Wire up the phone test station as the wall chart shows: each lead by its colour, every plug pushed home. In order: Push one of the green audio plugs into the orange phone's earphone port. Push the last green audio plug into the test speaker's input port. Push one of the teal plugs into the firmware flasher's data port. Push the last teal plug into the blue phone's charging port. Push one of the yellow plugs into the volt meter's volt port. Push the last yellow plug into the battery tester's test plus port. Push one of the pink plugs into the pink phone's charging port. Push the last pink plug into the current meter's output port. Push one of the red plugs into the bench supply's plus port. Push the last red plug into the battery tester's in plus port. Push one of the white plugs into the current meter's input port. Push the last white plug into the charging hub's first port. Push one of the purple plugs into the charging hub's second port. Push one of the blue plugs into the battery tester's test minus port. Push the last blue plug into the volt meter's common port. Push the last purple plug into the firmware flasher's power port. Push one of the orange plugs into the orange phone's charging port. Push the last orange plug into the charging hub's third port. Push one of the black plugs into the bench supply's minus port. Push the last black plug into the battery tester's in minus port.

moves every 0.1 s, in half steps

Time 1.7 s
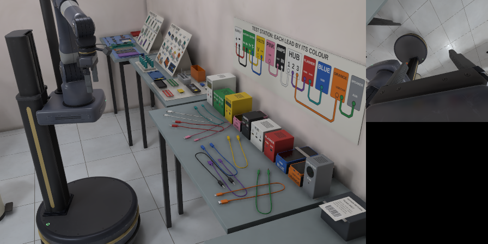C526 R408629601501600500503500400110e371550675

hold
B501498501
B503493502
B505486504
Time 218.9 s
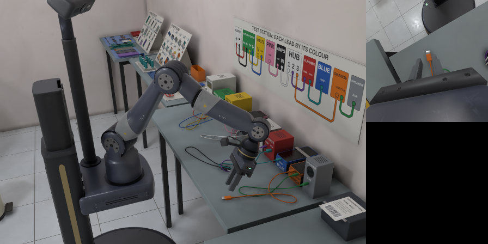C526 R535697519459591494487501599027e489605552

R498534501500508500500
R499536503501508497500
R498536501
R498530501500502500500
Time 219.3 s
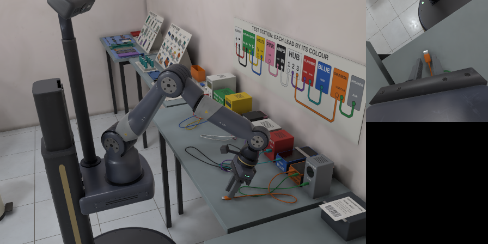C526 R535705519459591496492500600027e491607550

R500520500
R500512500
hold
hold
R498502501500500500473
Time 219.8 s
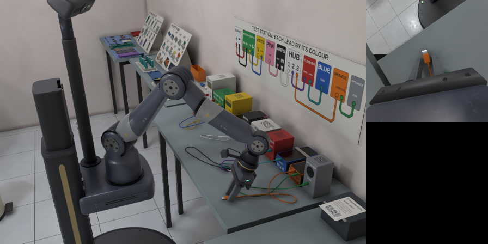C526 R535708519459591497493501600027e492609550

hold
hold
hold
hold
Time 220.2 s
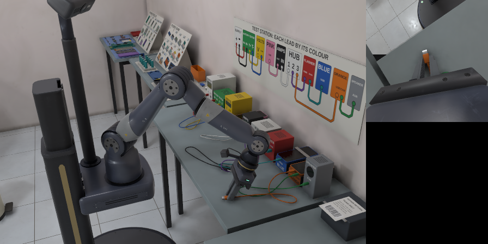C526 R535708520459591497493500600015e492609550

hold
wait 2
R499486498
R500468500
R504438502
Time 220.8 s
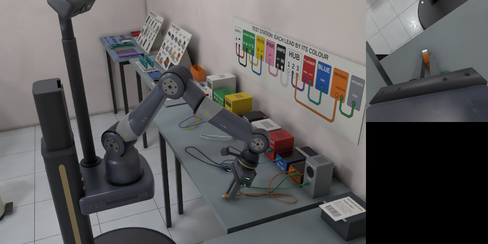C526 R535705519459591497493501600015e491608550

R506420510500496500500
R512430528500482500500
R516456546500468500500
R517480552501456502500
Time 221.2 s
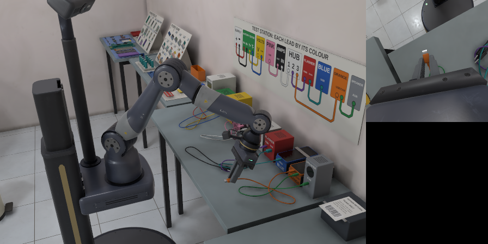C526 R538691525460591491480501598015e488603556

R516492551501448502500
R514498547500444500500
R515498545500444500500
R513498541500446500500
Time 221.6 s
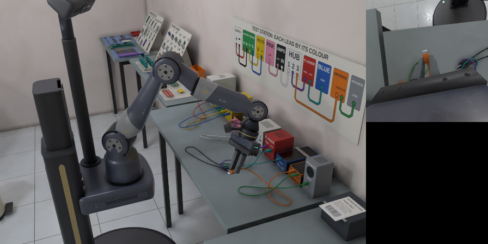C526 R541690535466591476443500582015e486600564

R513498541500444500500
R511498538502442499500
R513498537502442499500
R513500537500442500500
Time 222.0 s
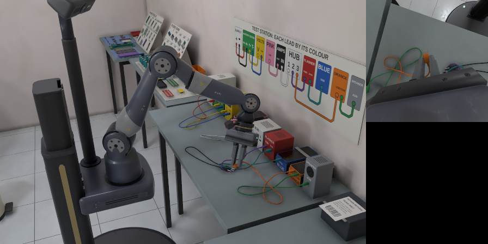C526 R544690544479591464414501551015e481596571

R511500538500442500500
R510498536500442500500
R512498535500442500500
R512498535500442500500
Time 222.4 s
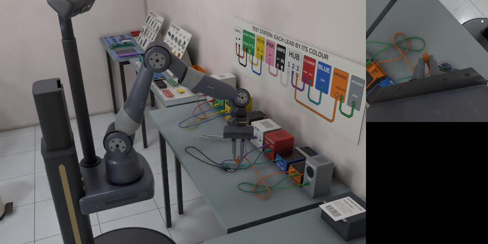C526 R547690552497591458400501509015e476593575

R510498536502442499500
R510498536502442499500
R512498535500442500500
R511500533500442500500
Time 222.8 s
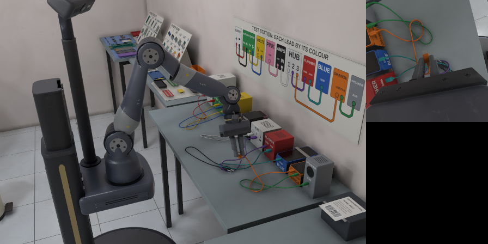C526 R550690560515591461406501465015e469590578

R512498535500442500500
R512498535500444500500
R512498535500442500500
R510500536501442502500
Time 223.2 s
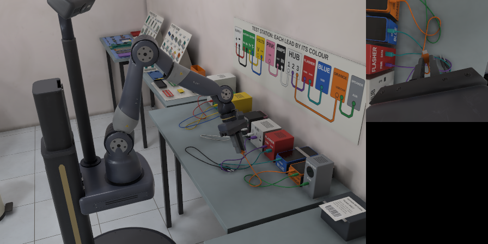C526 R552689567530591471430500429015e465588578

R511500538503442501500
R511498538502442499500
R513498537500442500500
R514498538500444500500
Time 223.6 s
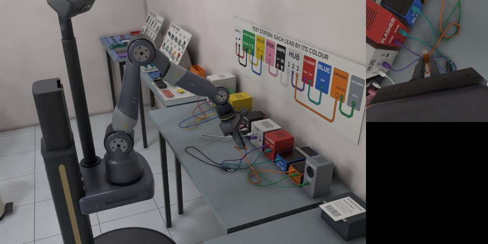C526 R555689576540591486466501406015e462587577

R515498540500442500500
R514498543500444500500
R515500545500444500500
R521504546500446500500
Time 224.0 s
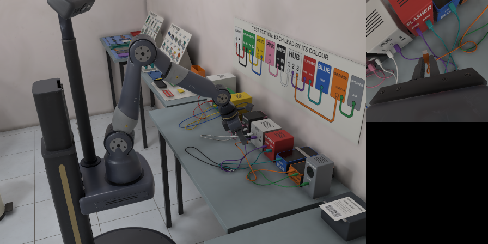C526 R559689585542591504508500400015e464587577

R525510546500450500500
R536518544500466500500
R542526540502484499500
R534526526
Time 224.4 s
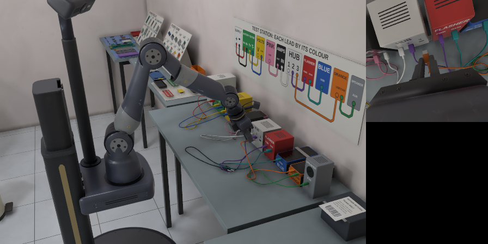C526 R566693595539591515534501406015e473591579

R523518512
R511508503500500500500
hold
hold
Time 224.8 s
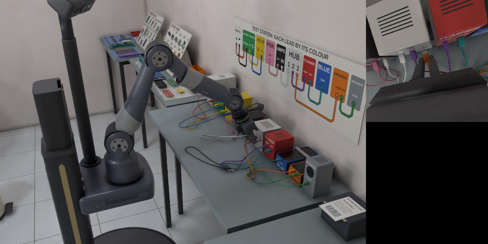C526 R569696597539591515534501406015e477593580

R503498501
R508500502
R514500503
R519498505501500497500
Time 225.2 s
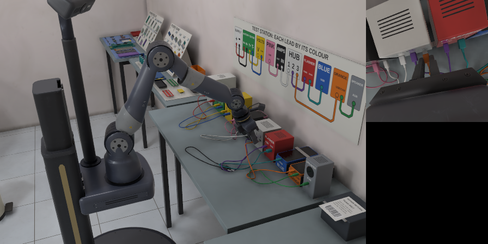C526 R571696597539591515534501406015e478594580

R523500507502500492500
R527500510503500489500
R524498509500500500500
R516496507496500509500
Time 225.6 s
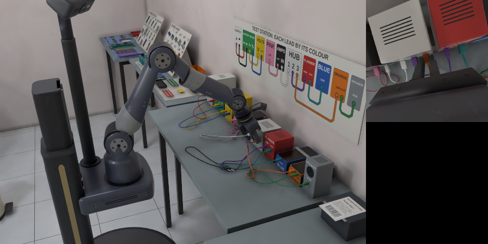C526 R573696598540591515534501406015e480595581

R515498505499500503500
R515500505504498491500
R515500505504500488500
hold
